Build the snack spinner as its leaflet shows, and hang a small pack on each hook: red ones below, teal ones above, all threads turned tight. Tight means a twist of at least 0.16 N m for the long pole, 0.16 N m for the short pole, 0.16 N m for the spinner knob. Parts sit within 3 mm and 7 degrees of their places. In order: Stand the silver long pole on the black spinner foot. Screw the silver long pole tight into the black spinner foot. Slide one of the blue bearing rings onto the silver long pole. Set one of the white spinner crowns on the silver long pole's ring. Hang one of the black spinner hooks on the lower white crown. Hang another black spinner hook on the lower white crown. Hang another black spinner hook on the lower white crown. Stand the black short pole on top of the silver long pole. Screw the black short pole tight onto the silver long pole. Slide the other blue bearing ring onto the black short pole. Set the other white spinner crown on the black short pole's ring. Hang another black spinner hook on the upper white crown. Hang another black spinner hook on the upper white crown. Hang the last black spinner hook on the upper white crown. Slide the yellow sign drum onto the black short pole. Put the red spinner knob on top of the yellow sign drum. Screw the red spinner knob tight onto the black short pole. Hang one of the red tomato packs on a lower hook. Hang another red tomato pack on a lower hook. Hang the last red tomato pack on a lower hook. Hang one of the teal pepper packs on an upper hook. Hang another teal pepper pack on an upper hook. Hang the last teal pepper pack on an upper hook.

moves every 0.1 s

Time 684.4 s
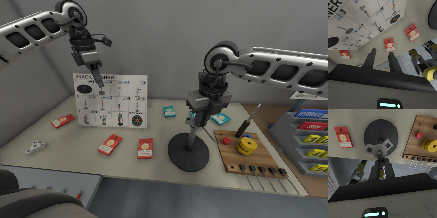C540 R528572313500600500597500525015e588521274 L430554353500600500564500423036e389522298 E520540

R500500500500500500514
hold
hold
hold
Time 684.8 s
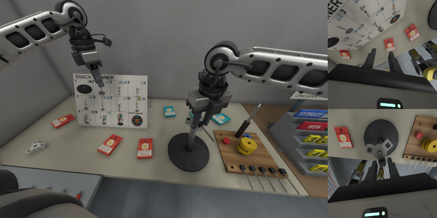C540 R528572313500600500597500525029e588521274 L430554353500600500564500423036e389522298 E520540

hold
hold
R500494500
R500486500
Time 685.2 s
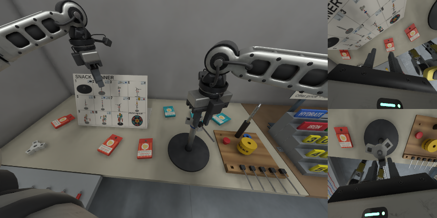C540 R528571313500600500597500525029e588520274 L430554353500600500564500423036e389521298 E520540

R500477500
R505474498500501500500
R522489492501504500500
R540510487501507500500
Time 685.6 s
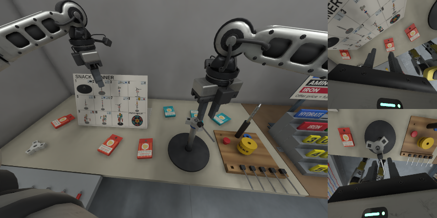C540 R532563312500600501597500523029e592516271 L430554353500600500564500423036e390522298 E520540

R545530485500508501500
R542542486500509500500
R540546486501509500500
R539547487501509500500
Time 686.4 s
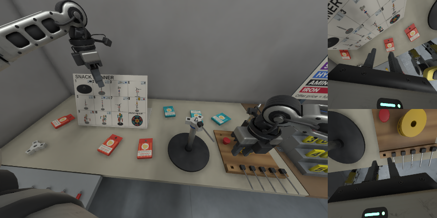C540 R568601300500600503600500496029e616536244 L430554353500600500564500423036e389522298 E520540

R526532491501506500500e508508481
R517520495
R508508498500501500500
hold
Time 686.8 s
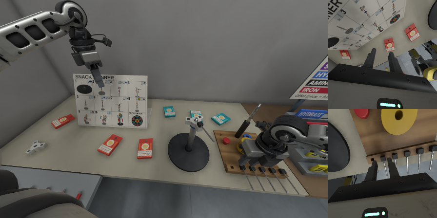C540 R577611297500600503600501490029e618538238 L430554353500600500564500423036e389522298 E520540

R500500500
hold
hold
R500504500
R500509499500501499500
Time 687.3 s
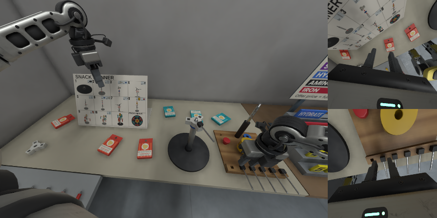C540 R577612297500600503599500490029e618539238 L430554353500600500564500423036e389522298 E520540

R500516498
R500521499
R501516499
R501508500
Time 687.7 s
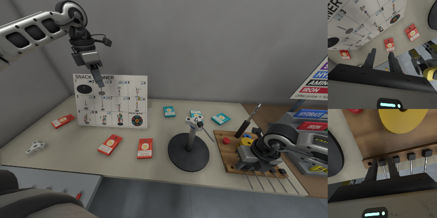C540 R577619296500600503599500489029e618542239 L430554353500600500564500423036e389522298 E520540

hold
hold
R500500499500500500471
hold
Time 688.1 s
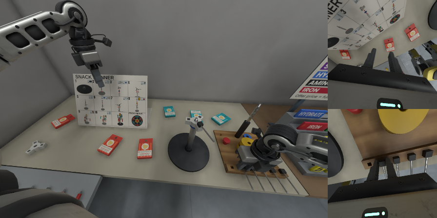C540 R577619296500600503599500489015e618542239 L430554353500600500564500423036e389522298 E520540

R500500500
hold
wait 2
R500494500
R499486500500501500500
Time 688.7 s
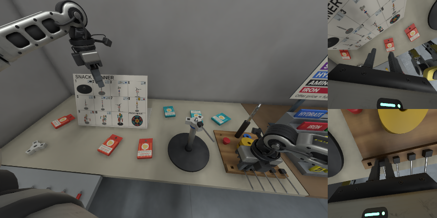C540 R577618296501600503599500489015e618542239 L430554353500600500564500423036e389522298 E520540

R497474503500508500500
R494464506499517500500
R489454510499530500500
R484447514500540499500e493478519
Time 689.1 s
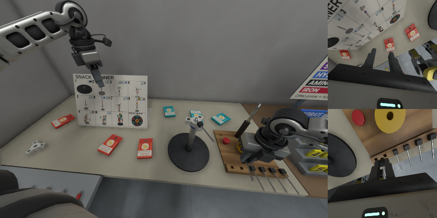C540 R574603299501600503593500463015e617537241 L430554353500600500564500423036e389522298 E520540

R479446515500543499500
R475449516500541500500
R470453517500536501500
R464457518500531501500
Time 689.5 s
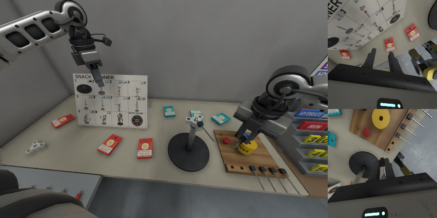C540 R563580306503600502555500416015e611527252 L430553353500600500564500423036e389521298 E520540

R458462518499525500500
R453466519499520500500
R449469519500516500500
R447473519501516501500
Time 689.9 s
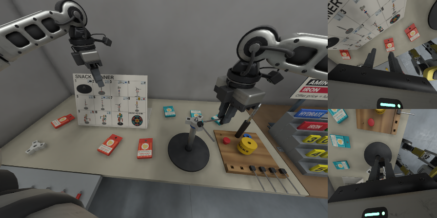C540 R543564314503600499525499403015e595518268 L430553353500600500564500423036e390521298 E520540

R446484519501522501500
R446495518500527501500
R453505514500528501500
R464510511501526501500
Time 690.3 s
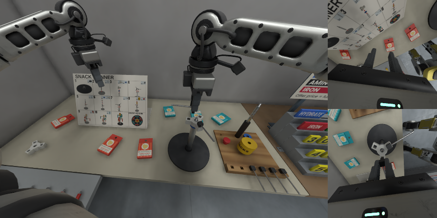C540 R520560321502600498487499401015e575514279 L430554353500600500564500423036e390521298 E520540

R481507506501516501500
R494502502501505501500
hold
hold
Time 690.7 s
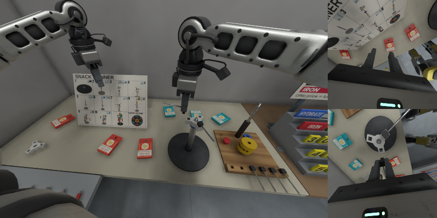C540 R514562323501600499473500404015e571514280 L430553353500600500564500423036e389521298 E520540

R503502499
R507504498500499500500
R511506497
R513508496500499501500
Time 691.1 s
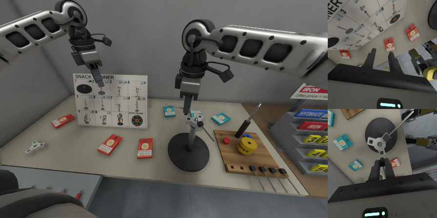C540 R517564322501600500474500404015e574515279 L430553353500600500564500423036e390521298 E520540

R509509497
R505509498500499500500
R502508499
R500508500
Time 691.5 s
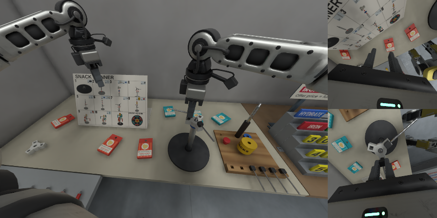C540 R520568321500600500475500403015e578517279 L430554353500600500564500423036e390521298 E520540

R500510500
R500511500
R501508501
R501504500
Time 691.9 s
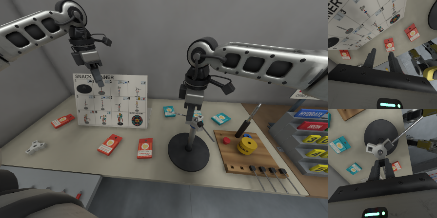C540 R520572321500600500475500403015e578519279 L430554353500600500564500423036e390521298 E520540

R501502500
hold
hold
R500500500500500500514
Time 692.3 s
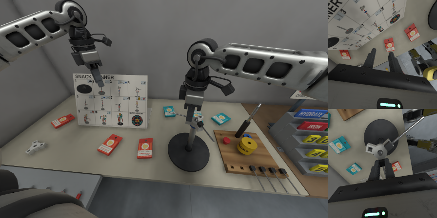C540 R520572322500600500475500403015e578520279 L430554353500600500564500423036e390521298 E520540

hold
R500500500
hold
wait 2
R500494500
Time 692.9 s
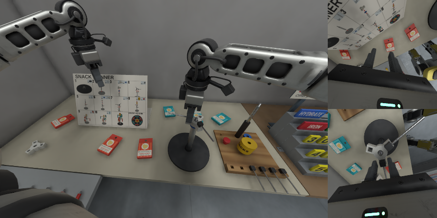C540 R520572321500600500475500403029e578520279 L430553353500600500564500423036e390521298 E520540

R500487500
R501477499500499500500
R505473497500496500500
R524486491500485499500
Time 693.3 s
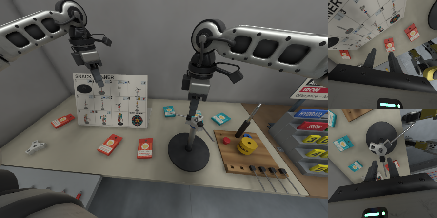C540 R522562320500600500481500402029e579515278 L430554353500600500564500423036e390521298 E520540

R543504484500473499500
R550520481500467500500
R549531481500465499500
R547537482500464499500e539519471
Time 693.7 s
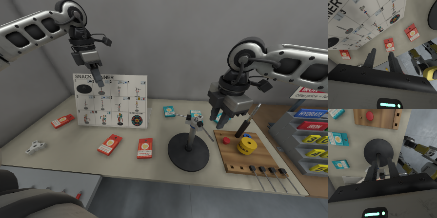C540 R544573312501600501531500405029e597521268 L430553353500600500564500423036e390521298 E520540

R546539483500464499500
R546540482500464499500
R546540482500464499500
R546540483500464499500
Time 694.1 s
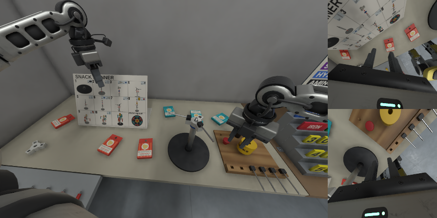C540 R564591304501600502576500435029e611530253 L430554353500600500564500423036e389522298 E520540

R546540483500464499500
R545539483500465500500
R541536484501468500500
R530526488501476499500
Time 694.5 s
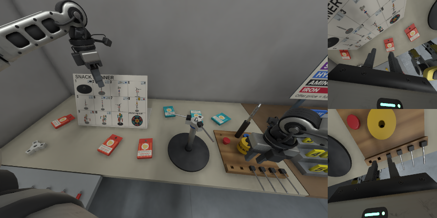C540 R583607297501600503598500480029e619537237 L430554353500600500564500423036e389522298 E520540

R519516493500484499500
R509508497500492500500
hold
R500500500
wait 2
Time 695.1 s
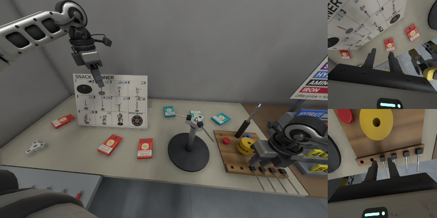C540 R586610296500600503600500490029e620538233 L430554353500600500564500423036e389522298 E520540

hold
R500505499
R500511498500501500500e499501502
R500518498
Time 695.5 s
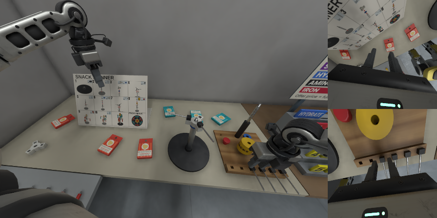C540 R587614295501600503599500490029e620539233 L430554353500600500564500423036e389522298 E520540

R499520499
R499515499
R500507500
hold
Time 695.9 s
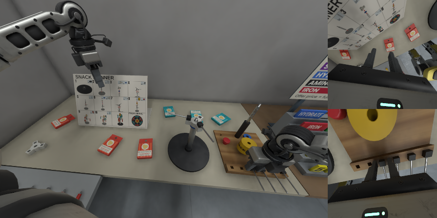C540 R586619295500600503599500489029e620541234 L430554353500600500564500423036e389522298 E520540

R500501500
R500500500500500500471
hold
hold
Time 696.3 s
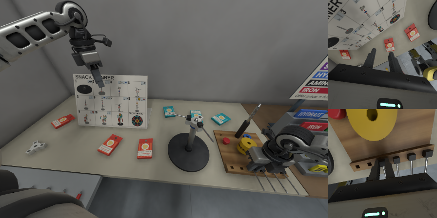C540 R586619295500600503599500489015e620541234 L430554353500600500564500423036e389522298 E520540

hold
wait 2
R500494500
R500487501500499500500
R499477506500493500500
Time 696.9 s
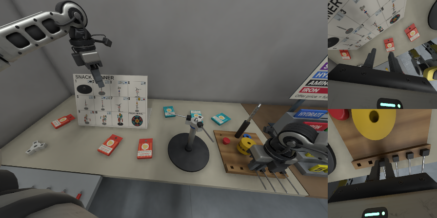C540 R586615295500600503600500492015e620540234 L430554353500600500564500423036e389522298 E520540

R497469513500485500500
R492465524499471500500
R487463532499458500500
R480462533499452500500e486484533
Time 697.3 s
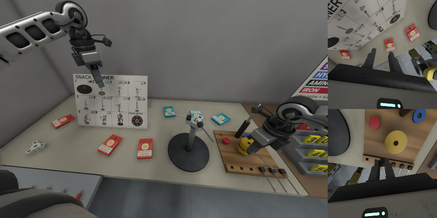C540 R582599307499600502591500541015e618535241 L430554353500600500564500423036e389522298 E520540

R475464529500452500500e483483532
R468466525500452500500e481485532
R463467521500451499500e478486532
R458468518500451499500e475486532
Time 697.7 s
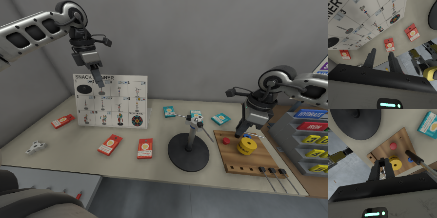C540 R567584317499600501539500592015e609528256 L430554353500600500564500423036e389521298 E520540

R455469516500452500500e473486530
R454469515500452500500
R454470515500452500500
R455471515500453500500
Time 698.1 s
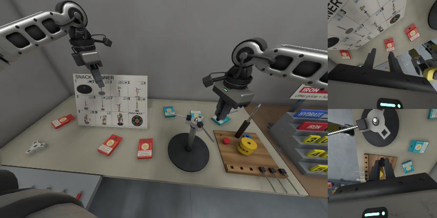C540 R546570324499600499466500594015e596522269 L430554353500600500564500423036e389522298 E520540

R459473513500457500500
R469479510501468500500
R481488507501479500500
R492494503500490500500
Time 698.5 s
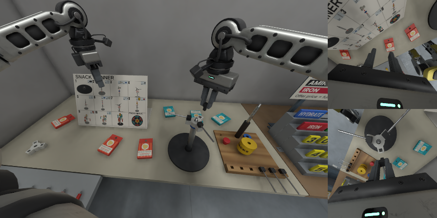C540 R535562328500600500430500571015e584518276 L430554353500600500564500423036e389522298 E520540

R498498501500497500500
hold
R500501500
hold
hold
